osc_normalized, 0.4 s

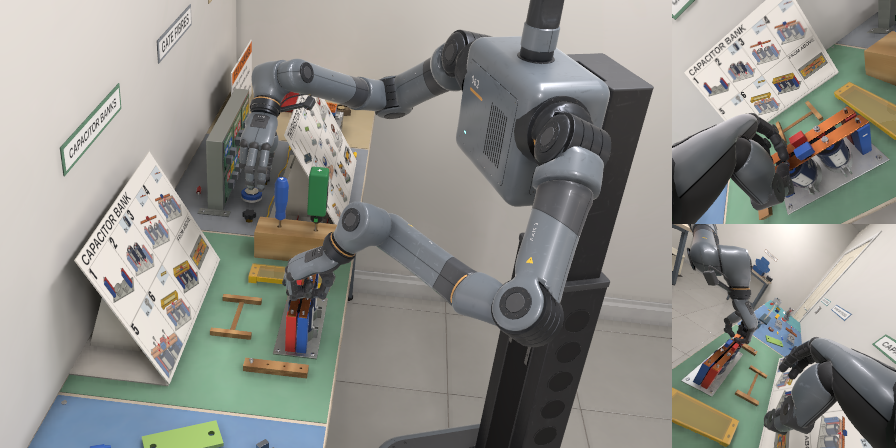R 527 -190 244, 9 19 -98, 42 88 21, 59, tips 17 9 124, 27 84 125, 6 84 125, -13 40 66. L 477 48 100, -4 -3 -100, -95 30 3, 0, tips 17 -36 107, 25 -55 109, 6 -44 72, -13 -40 64. Base. Camera 799 1281 1056, -25 -82 -52, -97 25 6

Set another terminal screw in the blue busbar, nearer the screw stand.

[0.000, 0.000, 0.000, 0.000, 0.000, 0.000, -0.23, 0.000, 0.000, 0.000, 0.000, 0.000, 0.000, 0.000, 0.000, 0.000, 0.000, 0.000, 0.000, 0.010, 0.009, 0.005, 0.000, 0.000, 0.000, 1.00, 0.000, 0.000, 0.000, 0.000, 0.000, 0.000, 0.000, 0.000, 0.000, 0.000, 0.000, 0.000, 0.000, 0.000, 0.000]
